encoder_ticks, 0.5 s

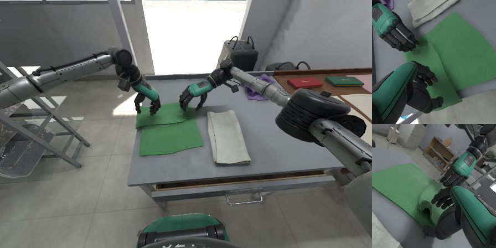R joints 80 21 -77 39 131 -83 -96, 583 -74 841, -9 30 -95, -25 92 32, 53, tips 15 12 124, 21 80 125, 4 80 125, -12 81 122, -27 82 109. L joints 91 35 -86 80 93 -75 -36, 551 122 868, -6 35 -94, -16 92 35, 35, tips 15 -22 124, 21 -72 125, 4 -72 125, -12 -72 121, -28 -74 109. Torso joints 221. Base. Head -5 42. Camera 148 -7 1265, 63 -6 -78, -9 -100 1
2963,2284,1168,2496,3535,1108,957,53,15,12,124,21,80,125,4,80,125,-12,81,122,-27,82,109,3078,2447,1069,2963,3104,1198,1636,35,15,-22,124,21,-72,125,4,-72,125,-12,-72,121,-28,-74,109,221,0,0,2048,1991,2527

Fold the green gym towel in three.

2927,2386,1152,2691,3561,1274,1055,38,15,20,124,21,71,125,4,71,125,-12,72,122,-27,73,109,3044,2547,1073,3131,3122,1301,1685,35,15,-22,124,21,-72,125,5,-73,125,-12,-73,121,-28,-74,109,220,0,0,2048,1991,2528
